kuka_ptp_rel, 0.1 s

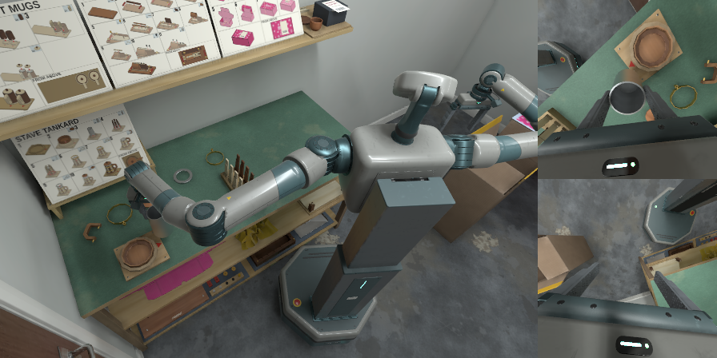R joints 50 89 -24 136 -71 109 -131, 336 -447 356, 0 0 -100, 0 100 0, 128. L joints 89 128 -100 88 92 -79 -41, 73 832 169, 1 -1 -100, 2 100 -1, 74. Torso joints 814. Base. Camera -603 512 1226, 62 -10 -78, -9 -99 6

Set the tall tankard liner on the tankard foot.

L: PTP_REL {A1 0.16, A2 -0.95, A3 0.05, A4 -5.96, A5 0.84, A6 -0.50, A7 -5.05}
L: GRIP(64.5)
